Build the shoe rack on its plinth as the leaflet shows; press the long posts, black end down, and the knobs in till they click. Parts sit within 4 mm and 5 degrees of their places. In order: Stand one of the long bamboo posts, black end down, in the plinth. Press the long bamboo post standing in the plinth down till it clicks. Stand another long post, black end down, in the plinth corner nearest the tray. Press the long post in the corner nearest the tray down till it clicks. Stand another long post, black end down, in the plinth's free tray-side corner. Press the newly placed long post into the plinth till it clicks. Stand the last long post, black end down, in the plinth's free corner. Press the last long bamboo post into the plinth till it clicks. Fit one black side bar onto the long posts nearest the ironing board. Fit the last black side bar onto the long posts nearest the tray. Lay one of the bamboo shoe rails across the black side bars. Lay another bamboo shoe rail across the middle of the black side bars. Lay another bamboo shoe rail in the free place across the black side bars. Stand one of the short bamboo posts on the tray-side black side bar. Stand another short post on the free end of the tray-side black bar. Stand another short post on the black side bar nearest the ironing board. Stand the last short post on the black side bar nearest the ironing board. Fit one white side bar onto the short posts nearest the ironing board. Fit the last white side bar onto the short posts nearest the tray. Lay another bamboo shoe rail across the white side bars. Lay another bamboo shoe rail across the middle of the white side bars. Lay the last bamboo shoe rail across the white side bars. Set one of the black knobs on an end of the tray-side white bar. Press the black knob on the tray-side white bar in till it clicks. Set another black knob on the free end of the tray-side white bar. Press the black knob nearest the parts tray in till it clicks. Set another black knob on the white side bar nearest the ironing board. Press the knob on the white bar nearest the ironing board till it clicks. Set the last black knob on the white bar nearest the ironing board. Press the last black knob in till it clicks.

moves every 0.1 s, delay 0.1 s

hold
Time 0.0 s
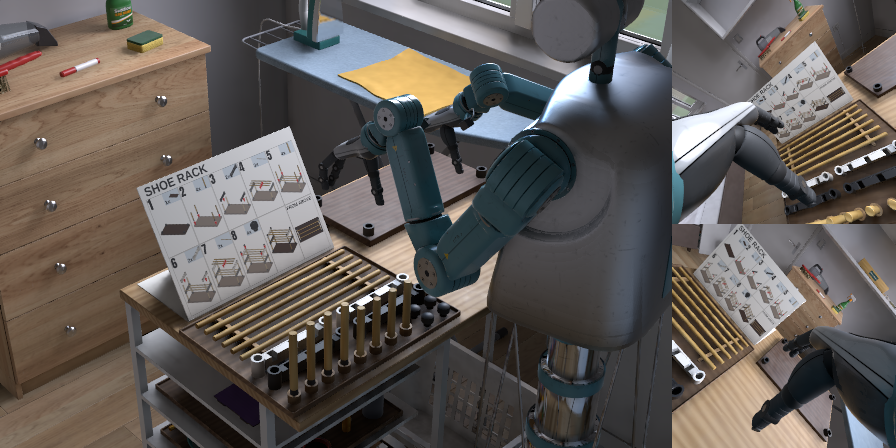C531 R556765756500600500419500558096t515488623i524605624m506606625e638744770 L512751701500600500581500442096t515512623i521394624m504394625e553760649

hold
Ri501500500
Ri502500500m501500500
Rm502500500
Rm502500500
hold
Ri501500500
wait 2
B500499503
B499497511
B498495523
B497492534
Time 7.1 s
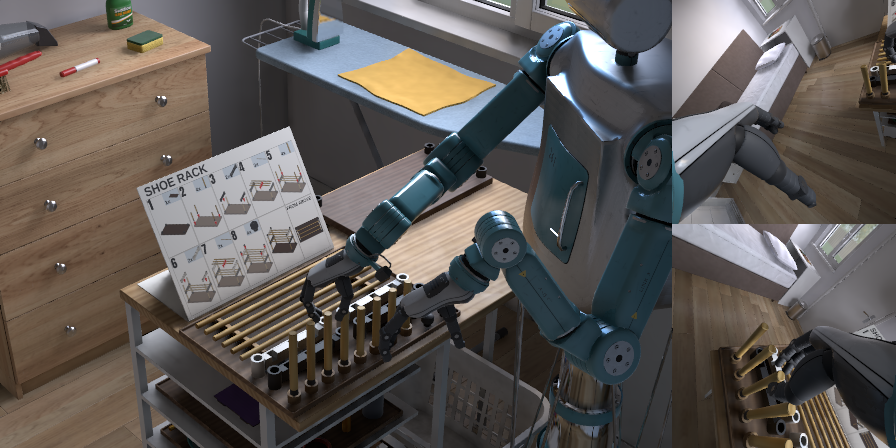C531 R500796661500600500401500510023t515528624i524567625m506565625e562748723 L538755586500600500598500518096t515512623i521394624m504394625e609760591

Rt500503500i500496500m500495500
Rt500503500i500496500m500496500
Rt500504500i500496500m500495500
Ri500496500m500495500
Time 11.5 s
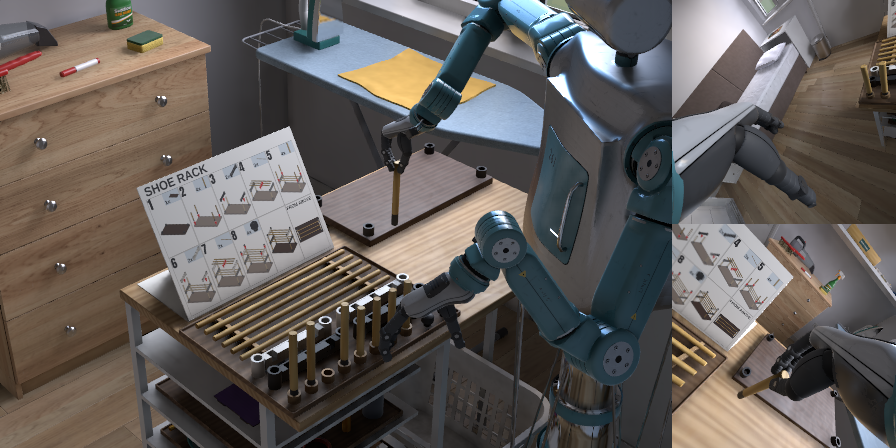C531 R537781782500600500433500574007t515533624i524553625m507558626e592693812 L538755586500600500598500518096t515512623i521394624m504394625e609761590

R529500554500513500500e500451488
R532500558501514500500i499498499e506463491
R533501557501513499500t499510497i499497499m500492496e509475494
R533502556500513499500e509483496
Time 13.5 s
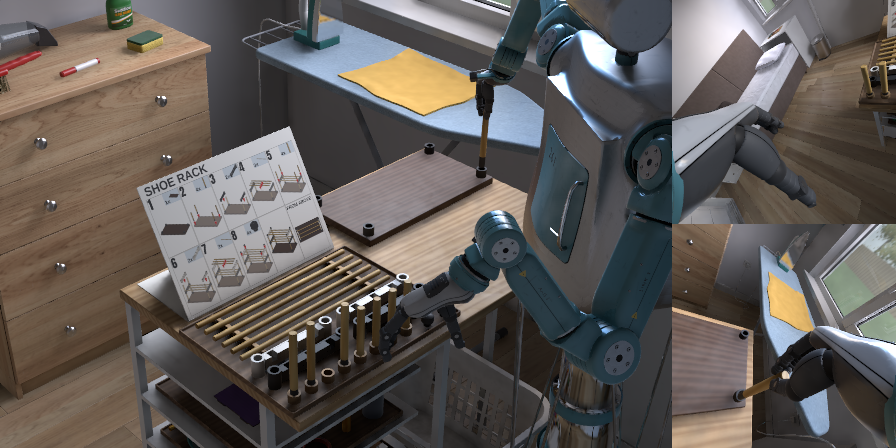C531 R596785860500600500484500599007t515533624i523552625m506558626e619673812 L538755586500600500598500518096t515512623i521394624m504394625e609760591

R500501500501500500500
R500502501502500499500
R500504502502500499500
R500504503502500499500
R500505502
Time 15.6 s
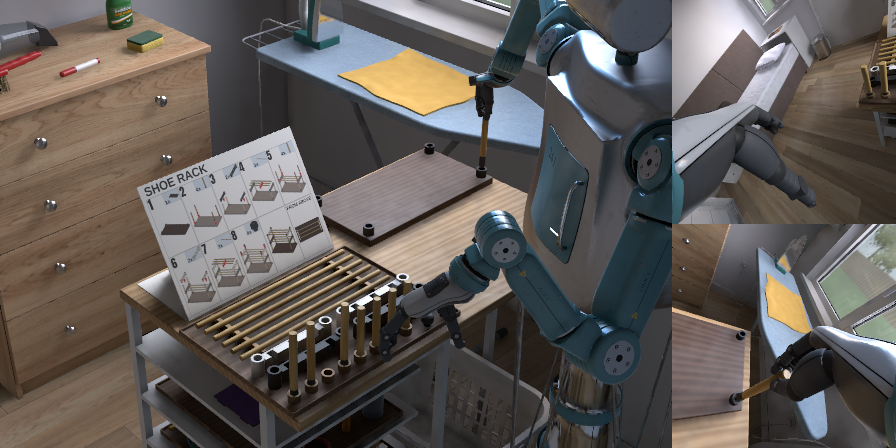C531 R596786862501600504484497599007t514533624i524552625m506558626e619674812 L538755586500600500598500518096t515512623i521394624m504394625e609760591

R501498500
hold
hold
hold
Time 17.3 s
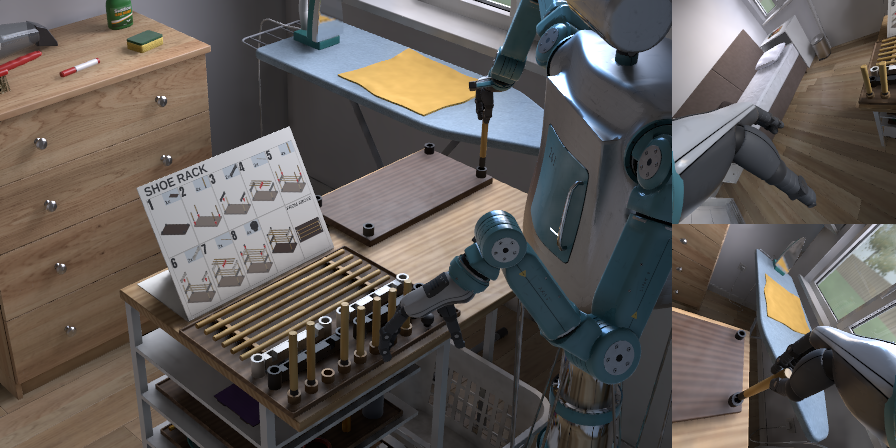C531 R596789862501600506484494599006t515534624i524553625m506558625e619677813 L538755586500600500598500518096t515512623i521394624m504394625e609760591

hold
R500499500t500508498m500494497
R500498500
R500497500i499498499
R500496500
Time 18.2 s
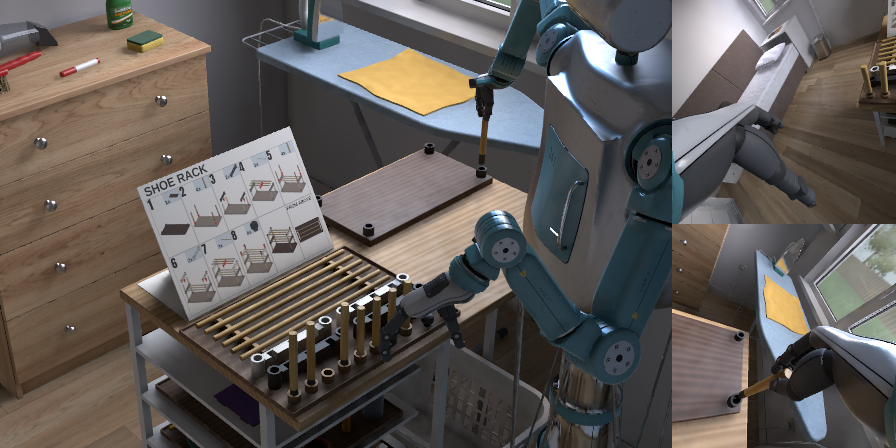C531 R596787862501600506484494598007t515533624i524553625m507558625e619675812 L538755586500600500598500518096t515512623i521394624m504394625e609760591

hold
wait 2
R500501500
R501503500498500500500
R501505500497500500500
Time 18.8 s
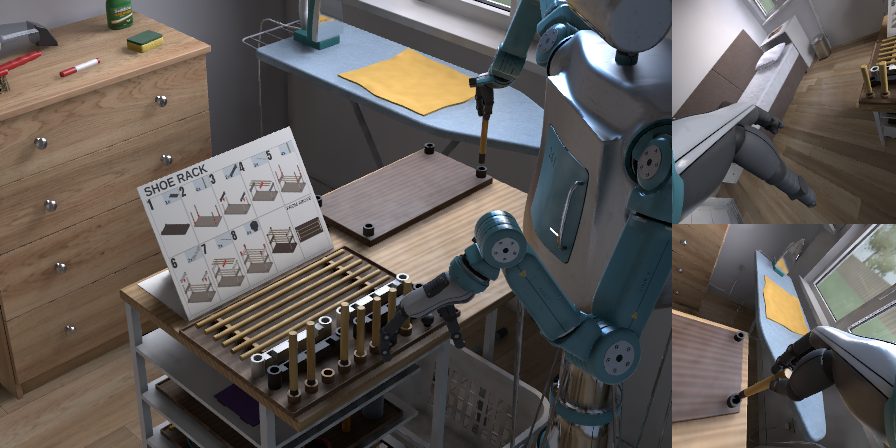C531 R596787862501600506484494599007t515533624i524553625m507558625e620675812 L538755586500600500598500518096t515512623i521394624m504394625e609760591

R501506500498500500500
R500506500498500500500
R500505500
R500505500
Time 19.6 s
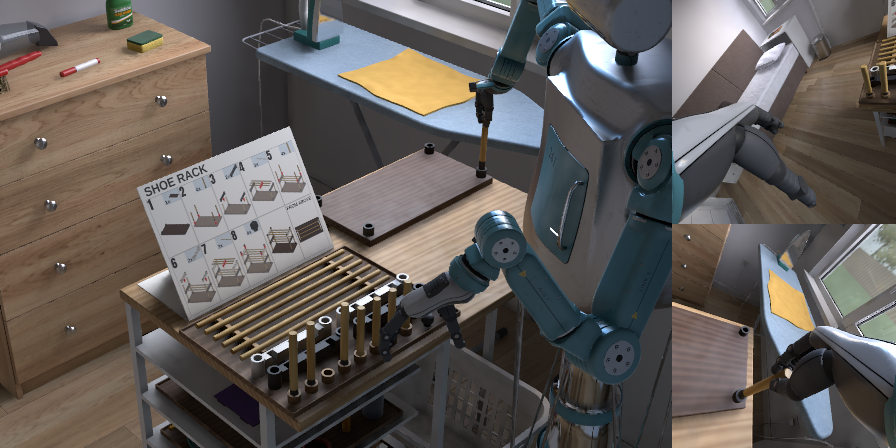C531 R596791861501600502484498599007t515533624i524553625m507558625e618678813 L538755586500600500598500518096t515512623i521394624m504394625e609760591

R500505500
R500505500
R501505500
hold
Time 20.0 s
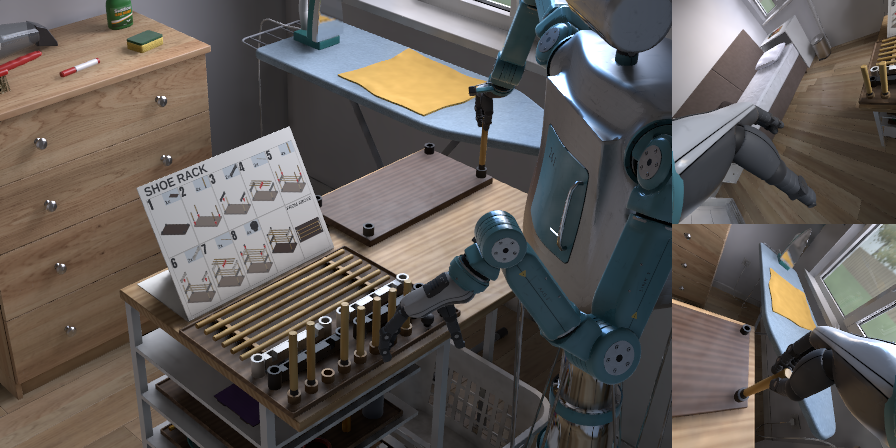C531 R596794861501600502484498599007t515533624i524553625m507558625e618681814 L538755586500600500598500518096t515512623i521394624m504394625e609760591

hold
hold
R499499500t501505499i500499500m499496499
Rt500501500i500499500m500499500
R500498500t500499500i500501500m500501500
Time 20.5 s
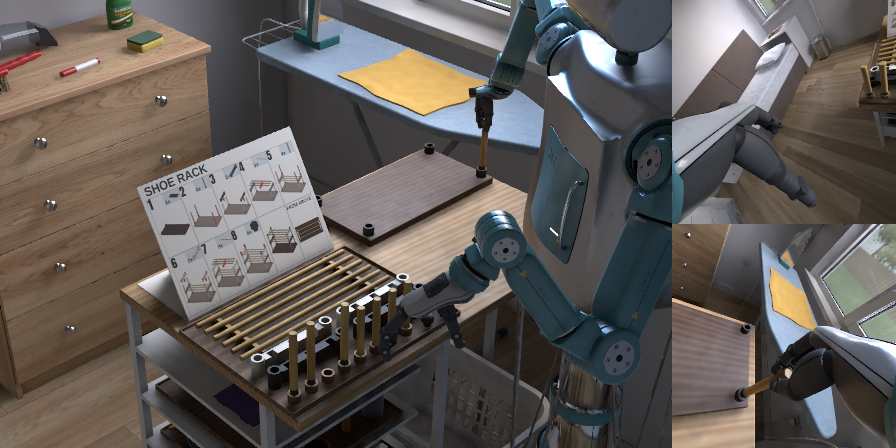C531 R596794861501600502484498599007t515533624i524553625m506558625e617681814 L538755586500600500598500518096t515512623i521394624m504394625e609760591

R500497500t500498500i500502500m500501500
R501492500t500498500i500503500m500502500
R501487499t500498500i500503500m500503500
R502484499t500496500i500508500m500504500
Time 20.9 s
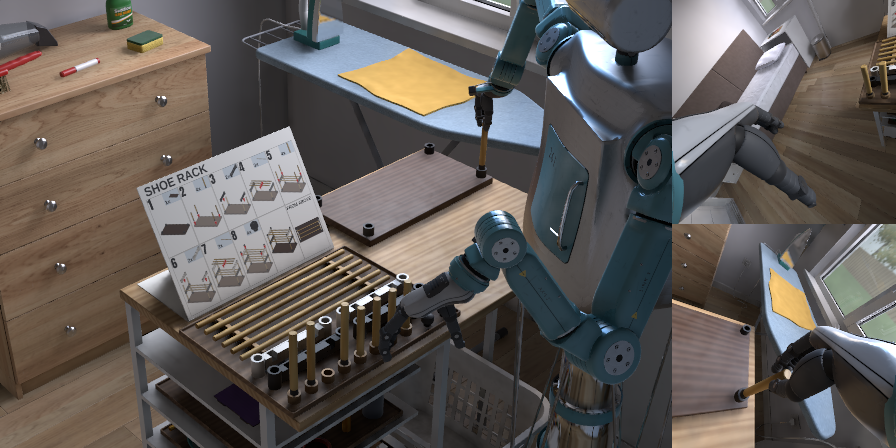C531 R596793861501600502484498599012t515531624i524555625m506560626e618679814 L538755586500600500598500518096t515512623i521394624m504394625e609760591

R501485499t500505500i500498500m500496500
R501489500t500507500i500495500
R500495500i500494500m500494500
Rt500506500i500494500m500494500
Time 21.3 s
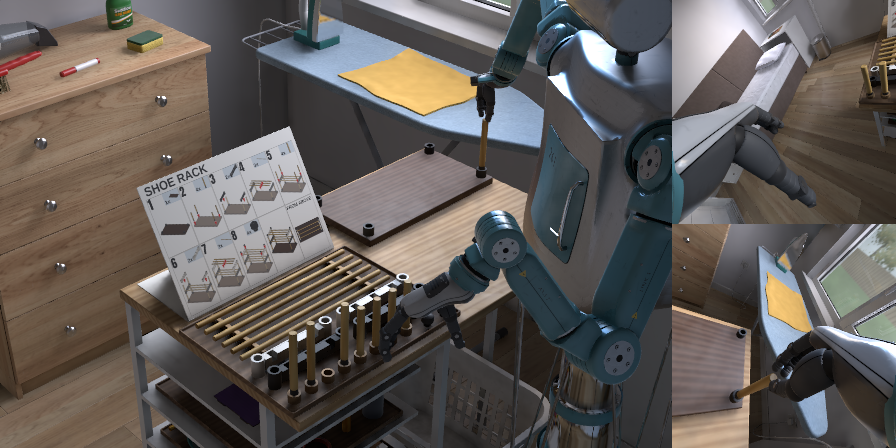C531 R597787861501600502484498599009t515533625i524556626m506559626e620674812 L538755586500600500598500518096t515512623i521394624m504394625e609760591

Rt500505500m500494500
R500502500t500505500m500495500
R500503500i499498499m500498499
R500505500t501505498i499497499m500497498
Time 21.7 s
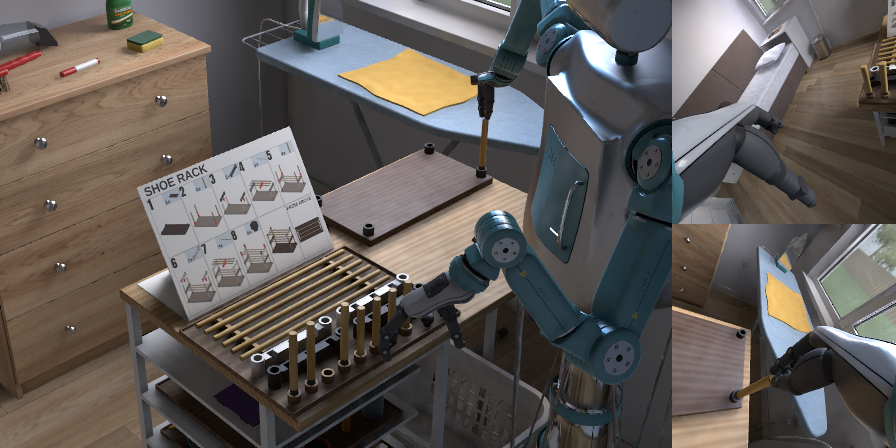C531 R597787861501600502484498599000t515540625i524551626m506552626e620674812 L538755586500600500598500518096t515512623i521394624m504394625e609760591

R500507500t501509497i499496499m499495498
R500508500t501507498
R499510499t501507498i499495498m500497499
R499511499t501508497i499495498
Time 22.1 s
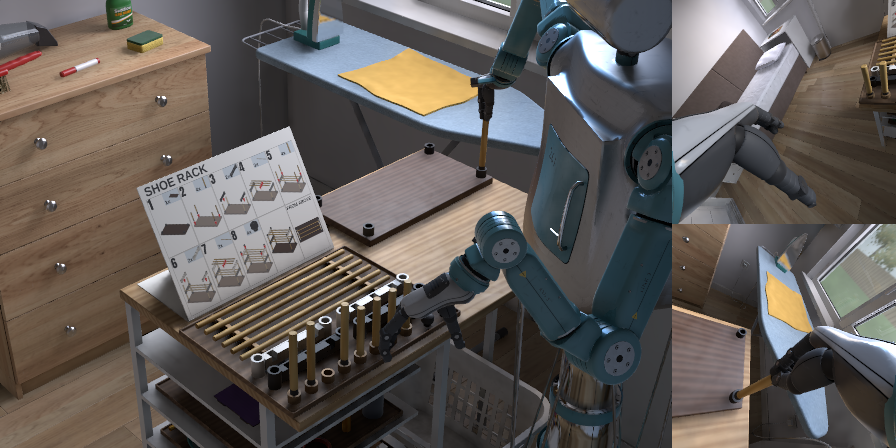C531 R597788861501600503484497599000t514541624i524549625m506549624e620676813 L538755586500600500598500518096t515512623i521394624m504394625e609760591

R500511499t501509497m500497499
R500512499t501511496i498496498
hold
hold
R499504499
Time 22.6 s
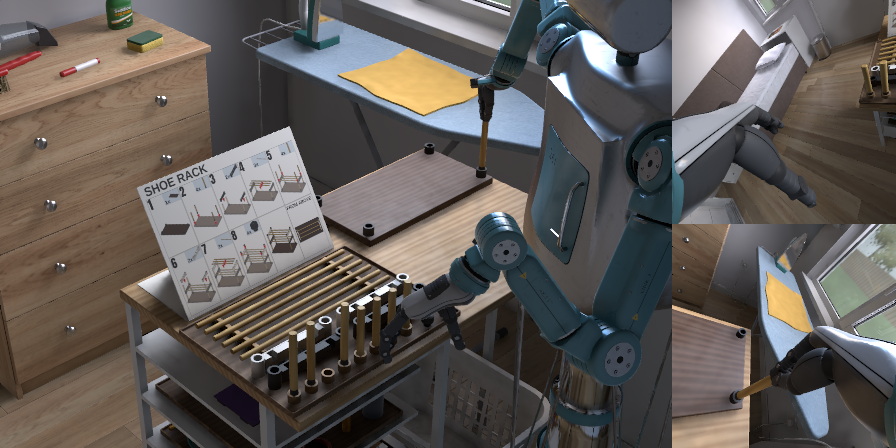C531 R597788861501600503484497599000t514540624i523546624m506549624e620676813 L538756585500600500598500518096t515512623i521394624m504394625e609760591

R499496498i499497499
R496488494499499500500t502504498i501505502m500503500
R492481488500498500500t502492500i502514502m500513501
R486482479500496500500t501484500i501519501m500515500
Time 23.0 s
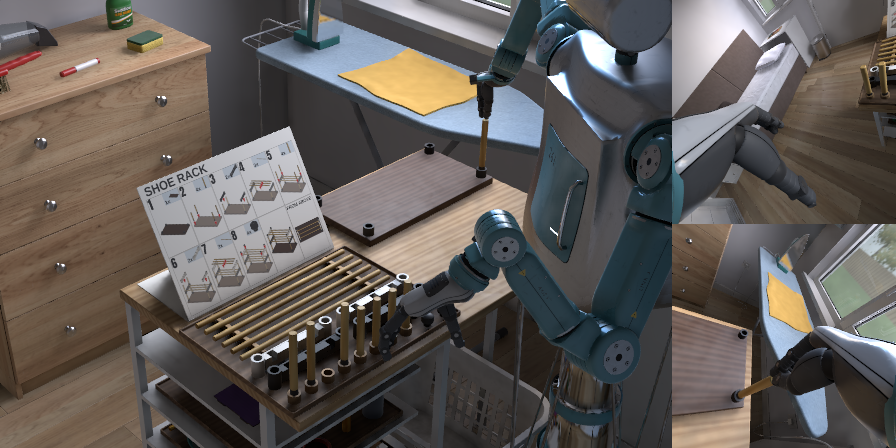C531 R595785859501600502483498599000t515541624i524550626m506551624e620673812 L538755586500600500598500518096t515512623i521394624m504394625e609760591

R480488471500494500500t500483501i500518500m500516501
R473495463500491500500i499512499
R468499455500490500500e492497499
R464502450499489500500m500502500
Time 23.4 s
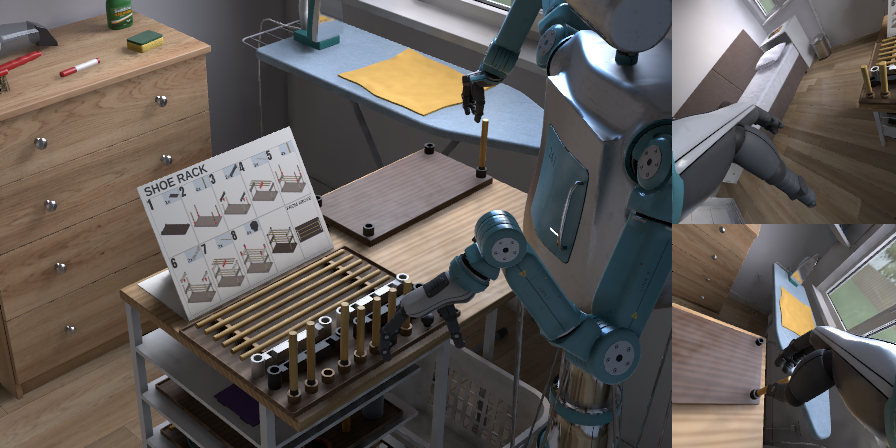C531 R585780846501600503473498596029t515525624i524569625m506569625e620667810 L538755586500600500598500518096t515512623i521394624m504394625e609760591

R463504449499489500500
R463506449499489501500
R464506448499488501500
R464506448500488500500
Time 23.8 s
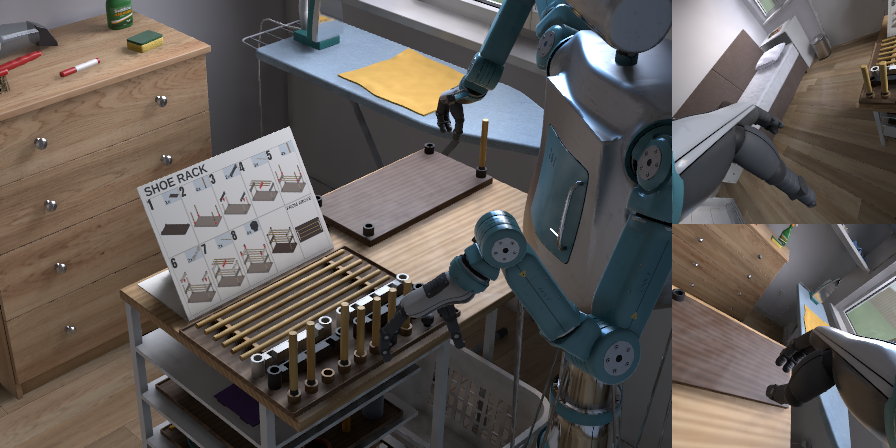C531 R569782823500600502457499590031t515524624i523570625m506570625e615671811 L538755586500600500598500518096t515512623i521394624m504394625e609760591

R463506448500489500500
R463506447499489500500
R464506447499488500500
R466506447500488500500
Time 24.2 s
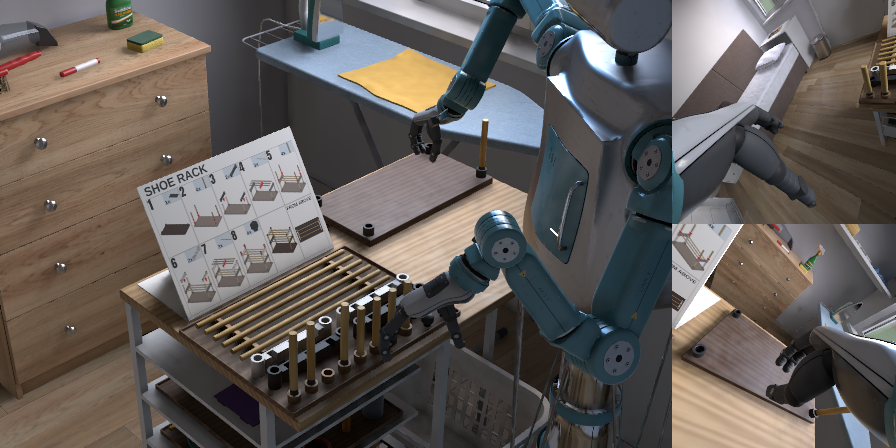C531 R553785800501600502442499581031t515523624i523570625m506570625e607683814 L538755586500600500598500518096t515512623i521394624m504394625e609760591

R468505446500489500500
R470504444499488500500
R473503442499488501500
R477501441500488501500
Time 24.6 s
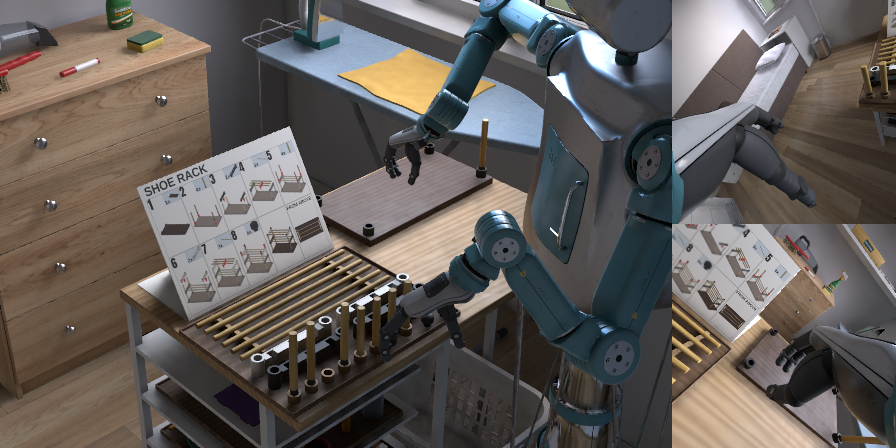C531 R539786776501600501428499570031t515523624i523570625m506570625e595702813 L538755586500600500598500518096t515512623i521394624m504394625e609760591

R479499440500488500500
R480499439500488500500
R481499439499487500500e466533467
R481498439499487500500
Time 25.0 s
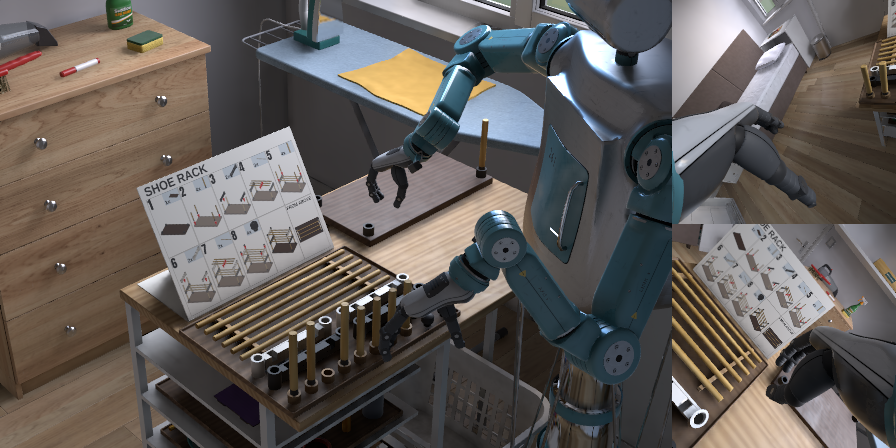C531 R530786750500600501417499556031t515523624i523570625m506570625e582722803 L538755586500600500598500518096t515512623i521394624m504394625e609760591

R482497439500488500500
R482498439500488500500
R482497439499488500500
R483497439499488500500e473511454
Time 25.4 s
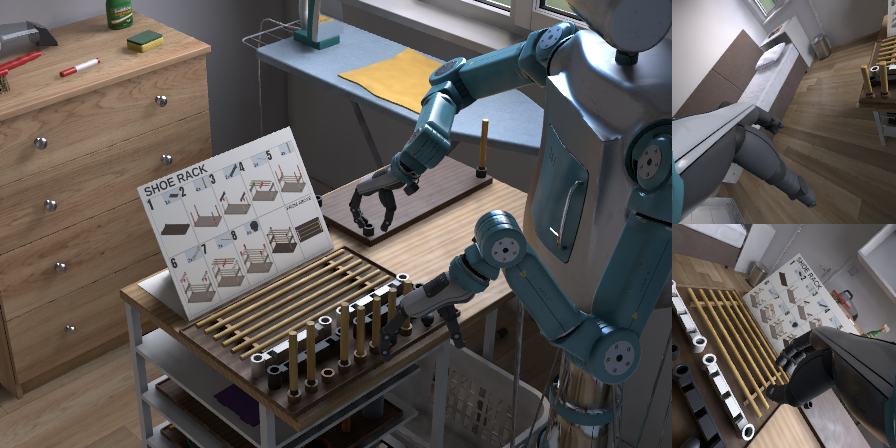C531 R522785723500600501408500539031t515523624i523570625m506570625e568734786 L538755586500600500598500518096t515512623i521394624m504394625e609760591

R484496439499489501500e474506452
R485495438499490501500e477504450
R486495438500490500500
R486496441500491500500
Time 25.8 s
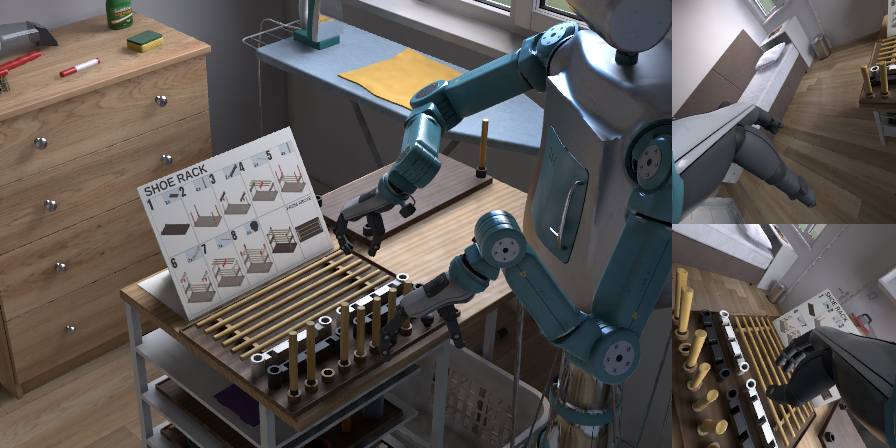C531 R515783696500600501403500524031t515523624i523570625m506570625e556738765 L538755586500600500598500518096t515512623i521394624m504394625e609760591

R487498445499492500500
R490503453499493500500
R492508463499495501500e497498469
R495511476499497501500
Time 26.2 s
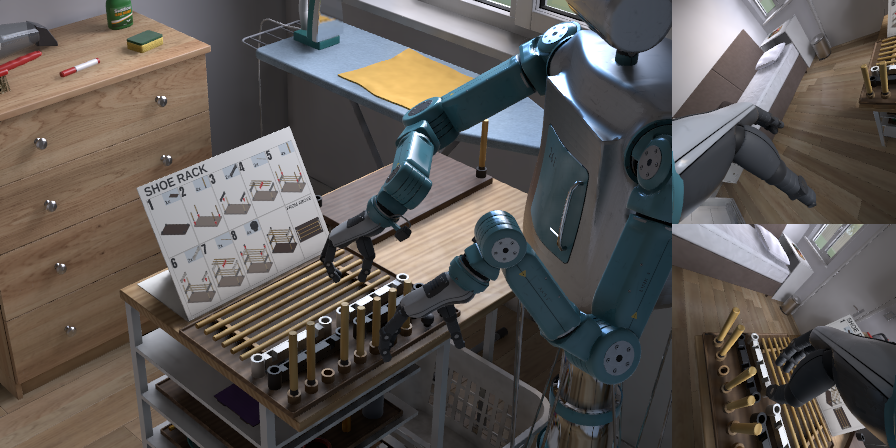C531 R510784674501600501401501513031t515523624i523570625m506570625e551738744 L538755586500600500598500518096t515512623i521394624m504394625e609760591

R497512487499498500500
R499509495
R499504498
R499502500
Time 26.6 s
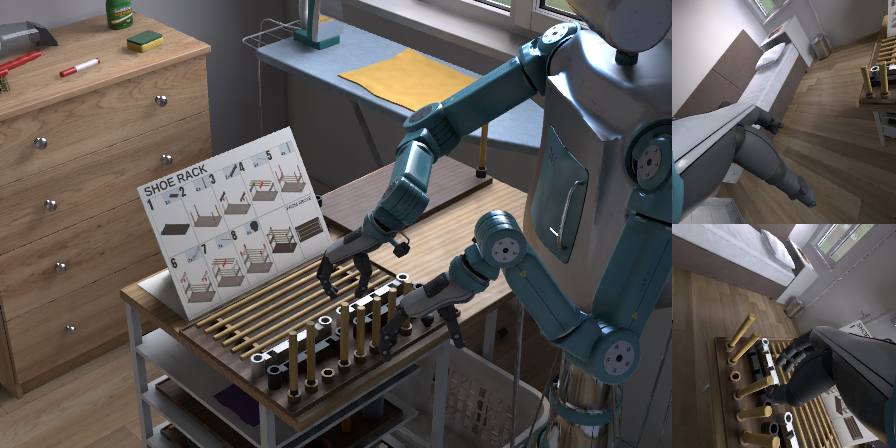C531 R508788668501600501401501510031t515523624i523570625m506570625e551738737 L538755586500600500598500518096t515512623i521394624m504394625e609760591

R500501500
hold
hold
R500504501500500501500
R499508501
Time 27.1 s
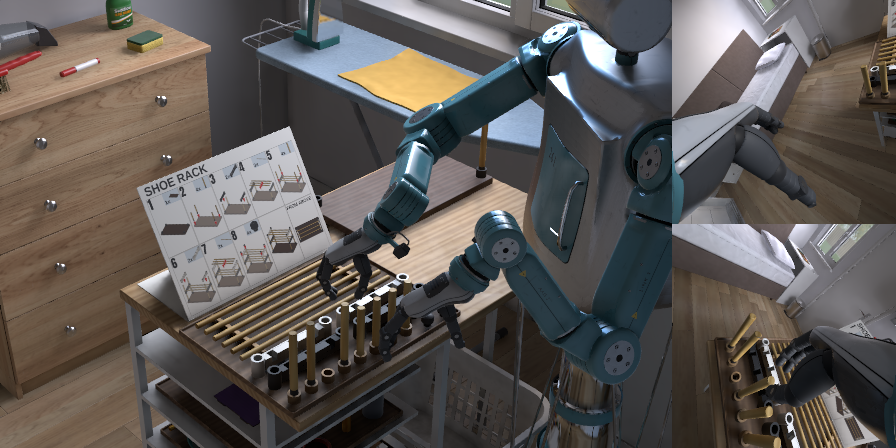C531 R508788668501600500401501510031t515523624i523570625m506570625e552738737 L538755586500600500598500518096t515512623i521394624m504394625e609760591

R499513501
R500516500t500503500i500498500m500497500
R501516500t500506500i500496500m500495500
R500513500m500495500
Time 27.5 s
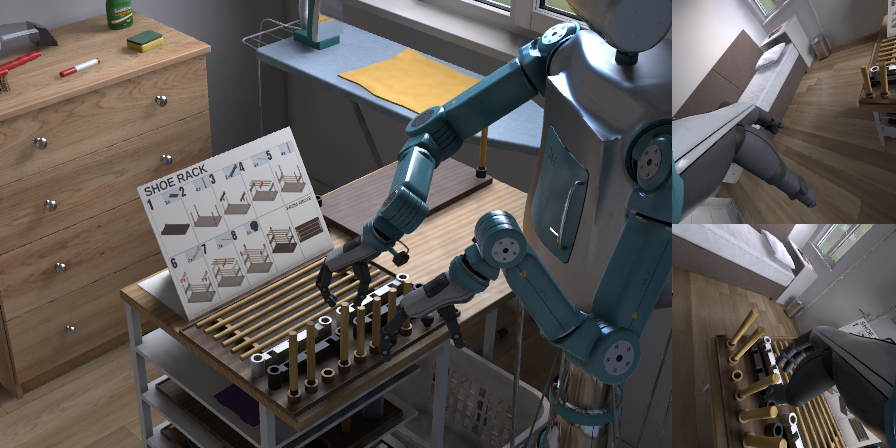C531 R508793669500600500401500510030t515524624i523569625m506569625e553740737 L538755586500600500598500518096t515512623i521394624m504394625e609760591

R500510500t500505500i500496500m500495500
R500506500t500504500i500496500m500495500
R500502500t500504500i500496500m500495500
Rt500504500i500496500m500495500
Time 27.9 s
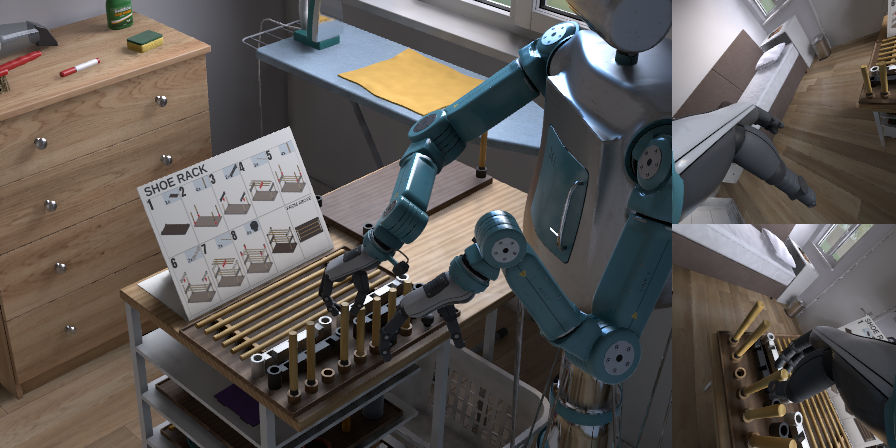C531 R508798669500600500401500510017t515531624i524564625m506563625e554742736 L538755586500600500598500518096t515512623i521394624m504394625e609760591

Rt500504500i500496500m500495500
Rt499500500i500496500m500499500
Ri500496500
Ri500496500
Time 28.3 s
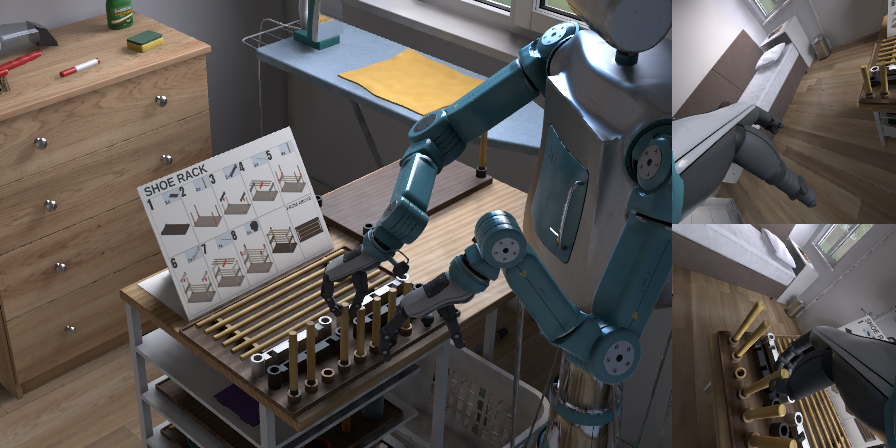C531 R508797669500600500401500510011t515533625i524559625m506559626e554742736 L538755586500600500598500518096t515512623i521394624m504394625e609760591

Ri500495500
Rt501505499i500500499m500497499
R500499500t501509498i499499499m500496498
R500492500
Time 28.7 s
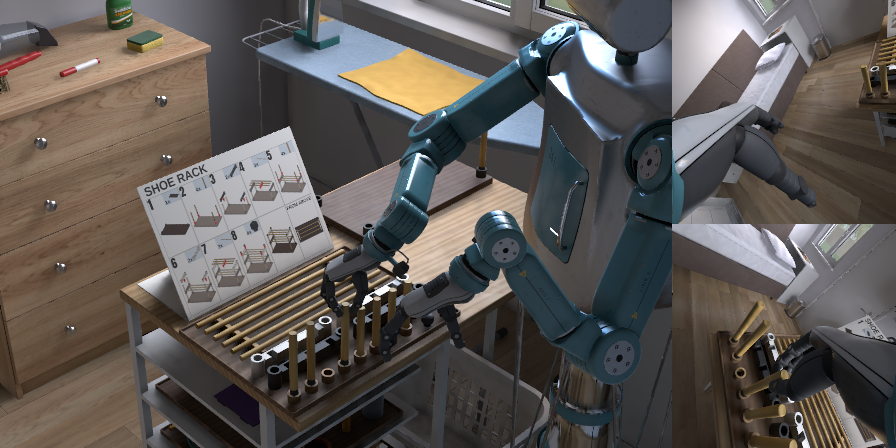C531 R508797669500600500401500510010t515532625i524556626m506559626e554742736 L538755586500600500598500518096t515512623i521394624m504394625e609760591

R499484501t501508498i499497499
R495477506e492489509
R492473512
R491473524
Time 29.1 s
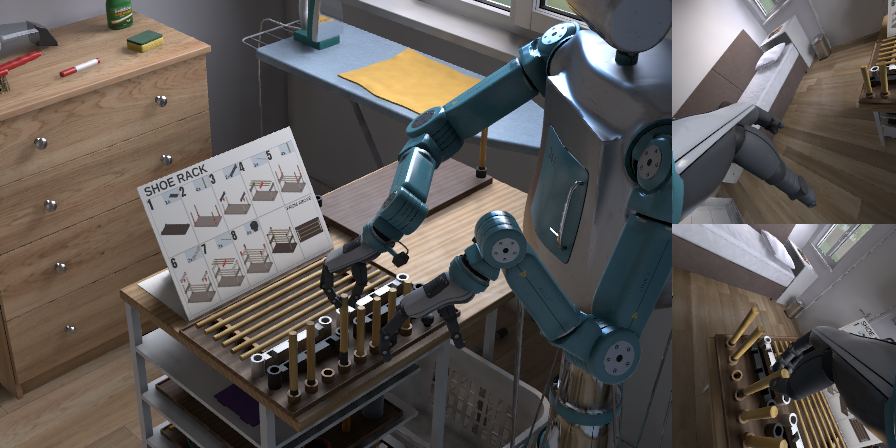C531 R507791670500600500401500510009t515534624i523557625m506558625e552739738 L538755586500600500598500518096t515512623i521394624m504394625e609760591

R493475535
R498480549
R503486559t500508498m500495499e507490558
R507492565t501509497i500496498m500495498e514488564
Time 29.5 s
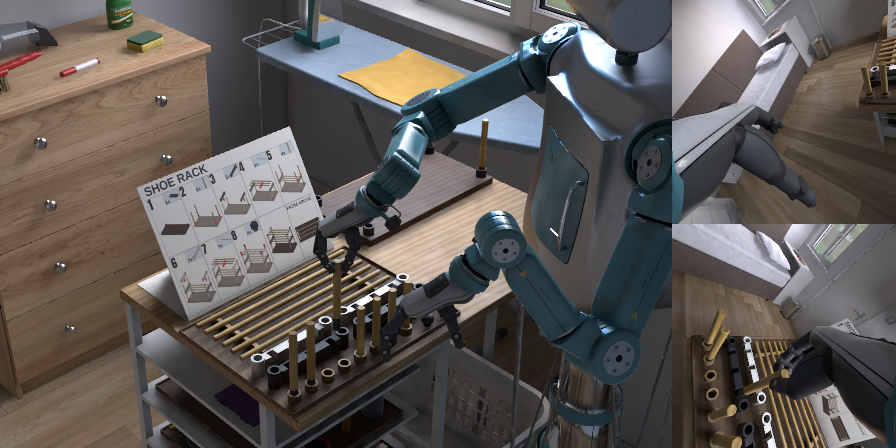C531 R505781684499600500401499510009t515534624i523557625m506558625e551735753 L538755586500600500598500518096t515512623i521394624m504394625e609760591

R510495567t501510497e521487564
R511497568i499495499e528486563
R512499568t500510497m499495498e533481560
R512499568e537475557
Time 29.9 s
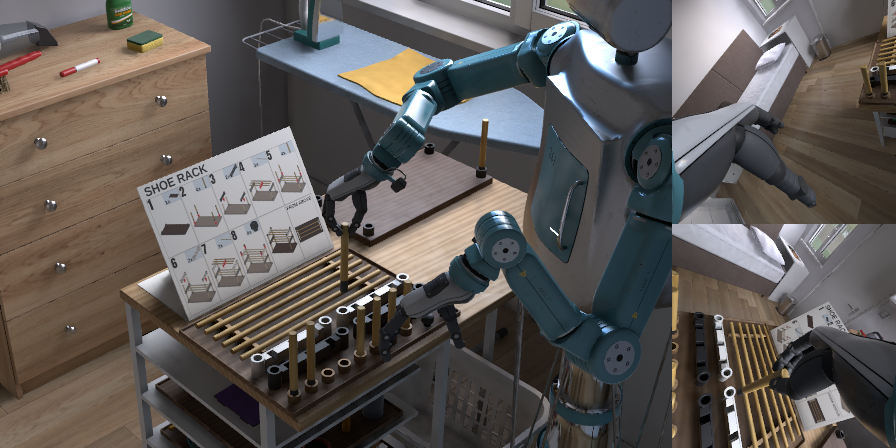C531 R509778713499600500401499510008t516534624i524557625m507558625e560730780 L538755586500600500598500518096t515512623i521394624m504394625e609760591

R512499568e540469552
R511499568500500500500
R512499568
R512499568
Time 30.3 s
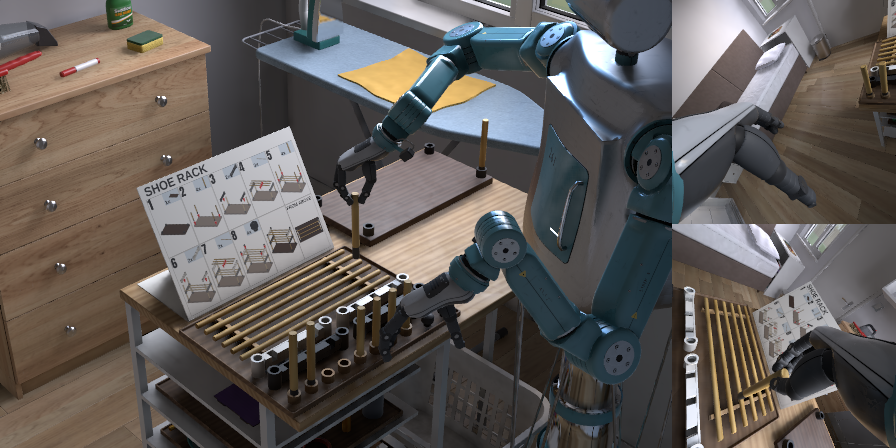C531 R514777743499600500400499510008t515535624i524557625m506558625e577717803 L538755586500600500598500518096t515512623i521394624m504394625e609760591

R512500567
R511502565
R510504561
R509508550
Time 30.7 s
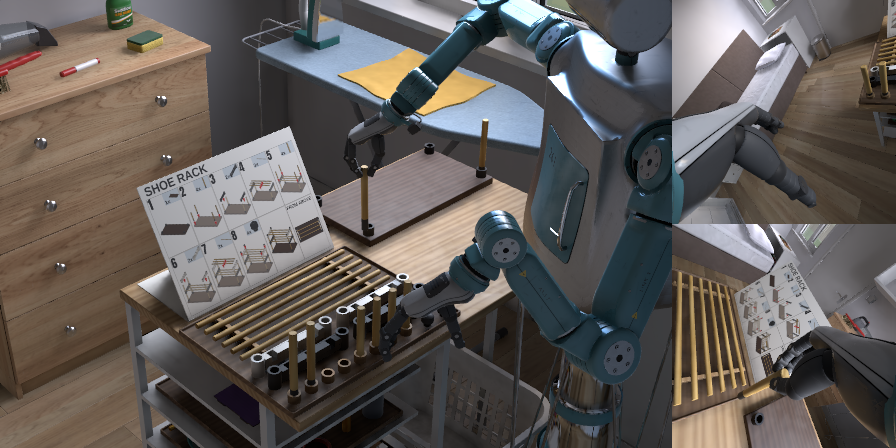C531 R520778772499600500400499510008t515535624i524557625m506558626e596700813 L538755586500600500598500518096t515512623i521394624m504394625e609760591

R507513538
R504515523
R502515512
R501511505t500508498i499496498
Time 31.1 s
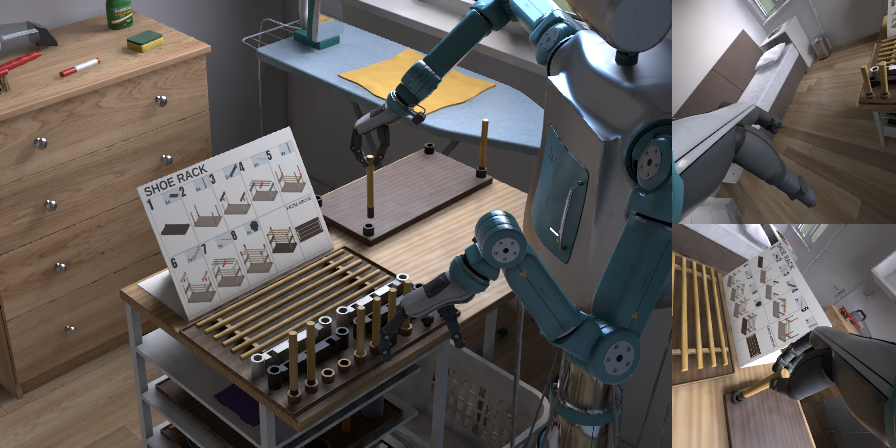C531 R523782789499600500400499510008t515535624i524557625m506558626e601693814 L538755586500600500598500518096t515512623i521394624m504394625e609760591

R500505501t500506498i499497498m500496498
hold
hold
R500500500i500497499
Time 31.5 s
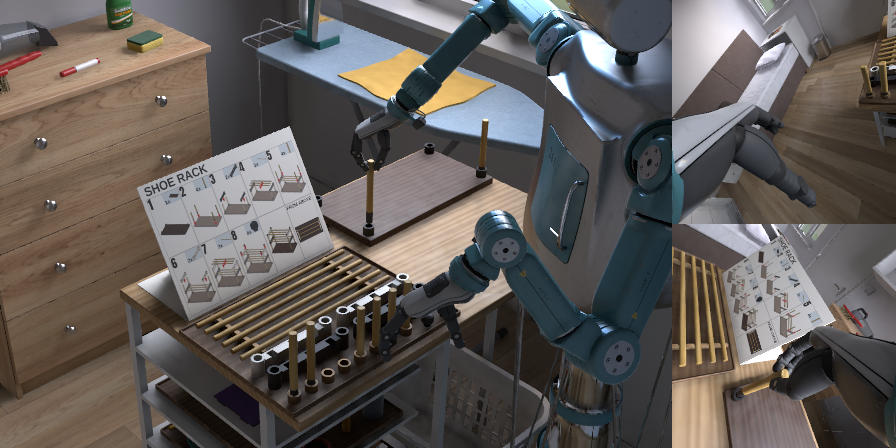C531 R523786790499600500401499510008t515534624i523557625m506558625e600694814 L538755586500600500598500518096t515512623i521394624m504394625e609760591

hold
R500500500
hold
hold
R499502499501500500500
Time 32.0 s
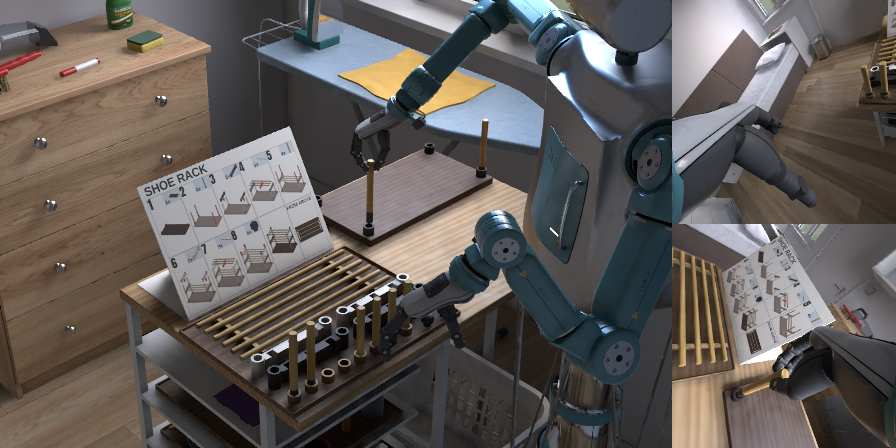C531 R523786790499600500401499510008t515534624i524557625m506558625e600694814 L538755586500600500598500518096t515512623i521394624m504394625e609760591

R499504498503500500500
R499505497503500500500
R499505497502500500500
R499506499
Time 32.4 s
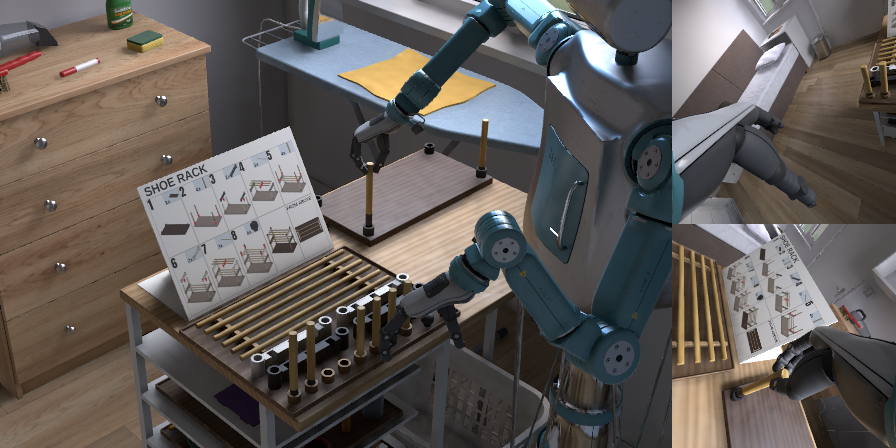C531 R523787790499600503401499510008t515534624i524557625m506558625e599696814 L538755586500600500598500518096t515512623i521394624m504394625e609760591

R500506500
R500506500
R500506500
R501506500
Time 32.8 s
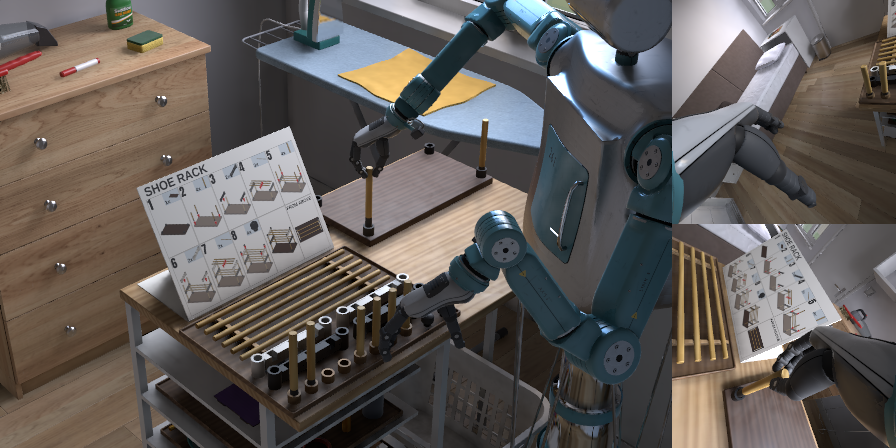C531 R522790790499600504401499510008t515534624i524557625m506558625e598698814 L538755586500600500598500518096t515512623i521394624m504394625e609760591

R501505500
R500505500
R500506500
hold
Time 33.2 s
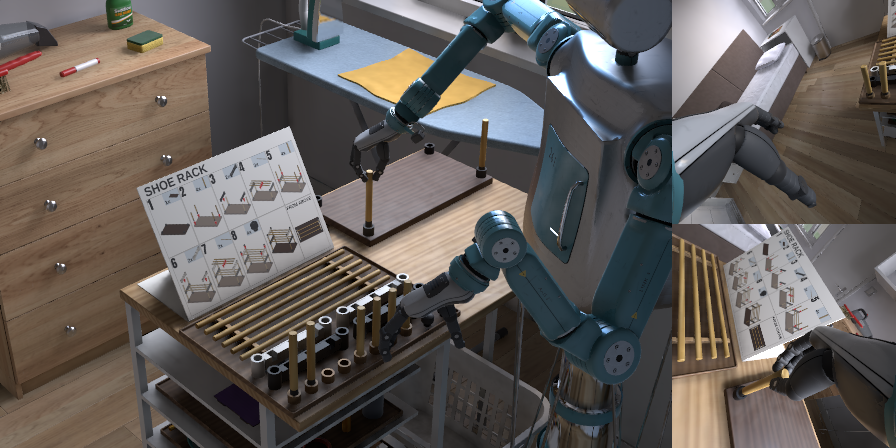C531 R522792790499600504401499510008t515534624i524557625m506558625e597699814 L538755586500600500598500518096t515512623i521394624m504394625e609760591

hold
hold
Rt500504499i499499500m500498499
R499499500t500501500i500499500m500499500
R499498500t500499500i500501500m500501500
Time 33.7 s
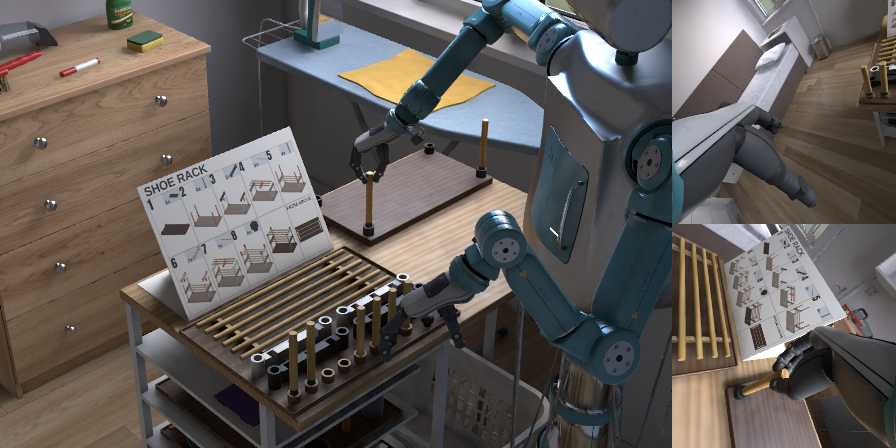C531 R523793790500600504401499510009t515534624i524557625m506558625e597700813 L538755586500600500598500518096t515512623i521394624m504394625e609760591

R500497500t500498500i500501500m500502500
R501494500t500498500i500502500m500502500
R501490501t500497500i500503500m500503500
R500488501i500504500m500504500
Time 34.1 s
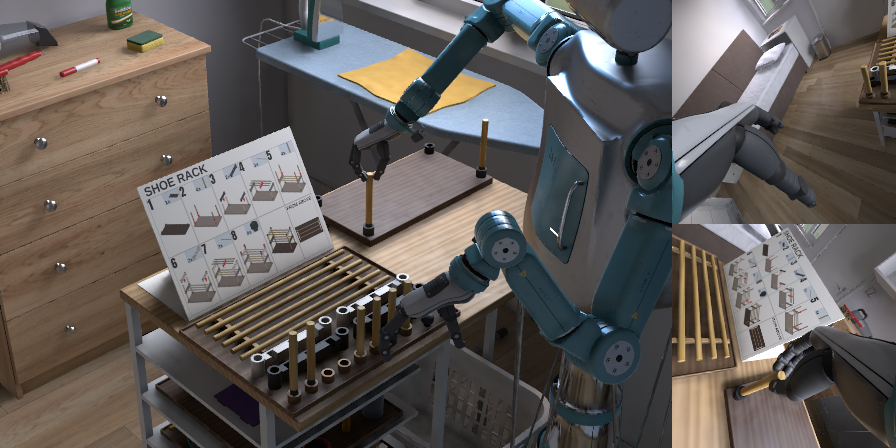C531 R523791789499600504401499510013t515531624i524559625m506561626e598699814 L538755586500600500598500518096t515512623i521394624m504394625e609760591

R500489501t500504500i500498501m500496500
R500492501t500506500
R500495501t500506500i500495500m500494500
Rt500505500i500493500m500494500
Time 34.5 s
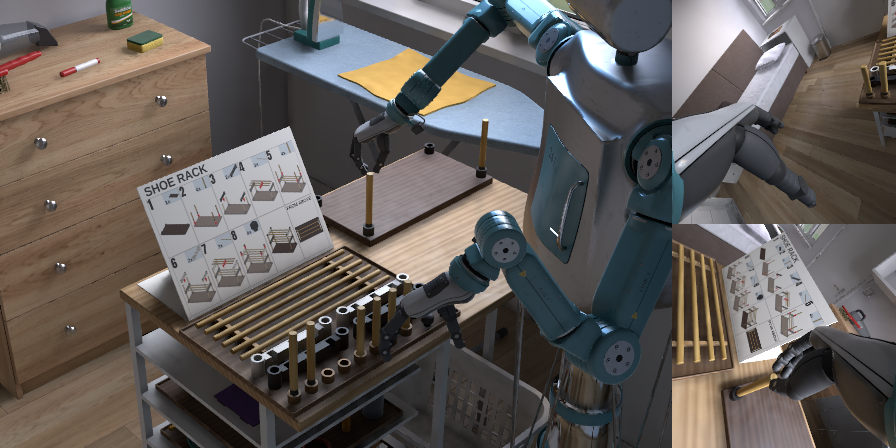C531 R523787790499600504401499510009t515534624i524558626m506558626e599696814 L538755586500600500598500518096t515512623i521394624m504394625e609760591

R500500500t500505500i500493500m500494500
R500502500t500505500m500495499
R500503500t500505500
R500505500t500503499i499497499m500498499
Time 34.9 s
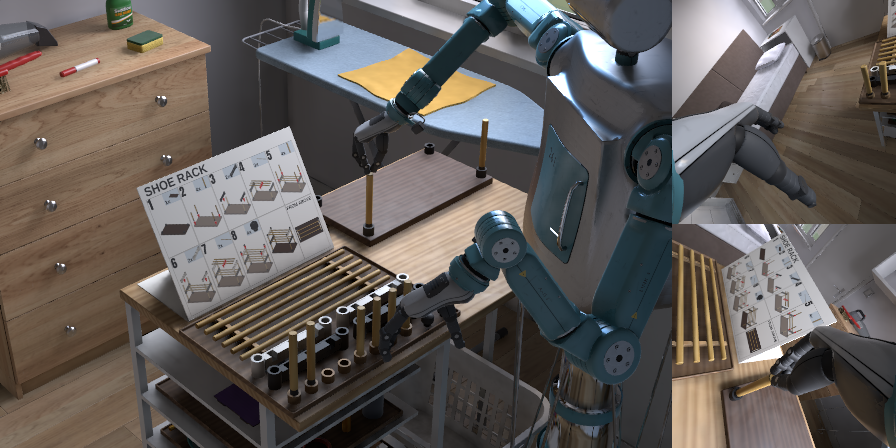C531 R523787790499600504401499510000t515540625i524551626m506552625e599696814 L538755586500600500598500518096t515512623i521394624m504394625e609760591

R500507500t501507497i499496498m500496498
R500508500t501509497i498495498m500494498
R501510500t501508497i499494498m500496499
R501511500t501508497
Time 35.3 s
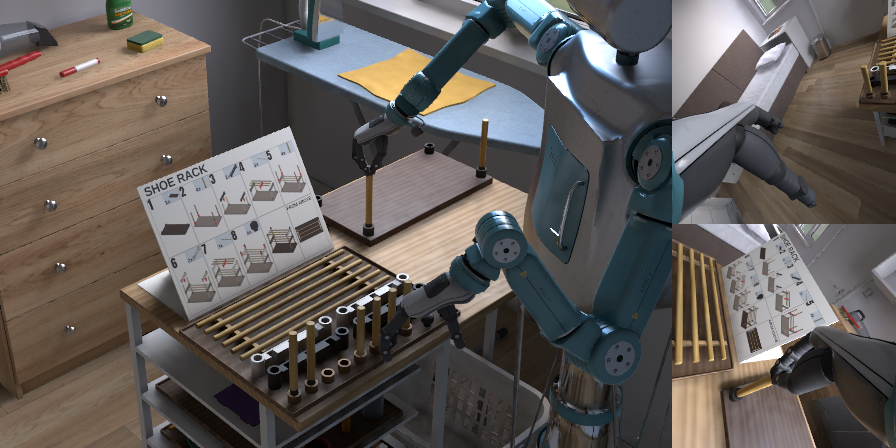C531 R522788790499600504401498510000t515541624i524550625m506549624e599697814 L538755586500600500598500518096t515512623i521394624m504394625e609760591

R501511500t501510497i498494498m500497499
R501511500i498495498
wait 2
R501502500m499497499
R501492498
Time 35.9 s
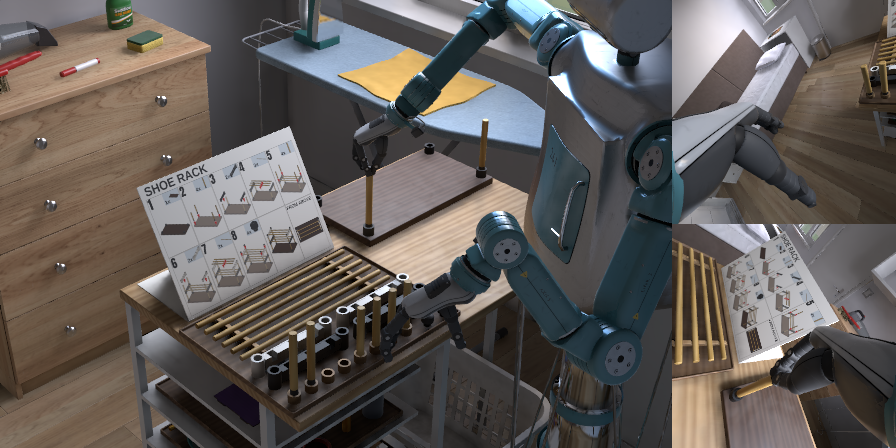C531 R522788790499600504401498510000t515541624i524548625m507548624e598697814 L538755586500600500598500518096t515512623i521394624m504394625e609760591

R498482492t501503498i499500500m500503500
R496476483500499500500t500491500i502511501m500513501
R492477468500498500500t500483500i500520500m500515500
R488481455500497500500t500483501i500518500m500517501
